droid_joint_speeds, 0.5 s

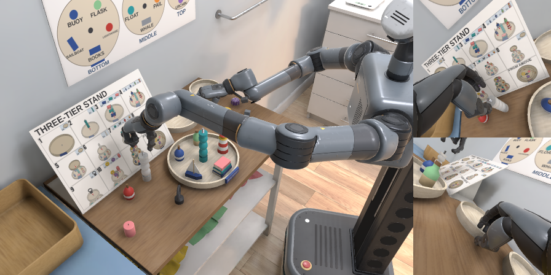R joints 32 54 -49 104 10 -31 56, 671 -137 24, 45 18 -88, 81 34 48, 18, tips 17 30 123, 25 65 124, 6 64 125, -13 40 67. L joints 94 56 -90 69 96 -49 19, 770 230 161, 0 0 -100, -97 26 0, 40, tips 17 -19 124, 26 -75 125, 6 -75 125, -13 -41 66. Torso joints 542. Base. Camera 393 1018 970, 16 -72 -68, -98 -21 0

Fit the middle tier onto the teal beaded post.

[0.00, 0.00, 0.00, 0.00, 0.00, 0.00, 0.00, 0.96, 0.000, 0.010, 0.000, -0.001, -0.013, 0.000, 0.000, -0.012, -0.001, 0.000, 0.000, 0.000, 0.00, 0.01, 0.00, 0.01, 0.00, 0.00, 0.00, 0.58, 0.000, 0.000, 0.000, 0.000, 0.000, 0.000, 0.000, 0.000, 0.000, 0.000, 0.000, 0.000, 0.000, 0.000, 0.000, 0.000]
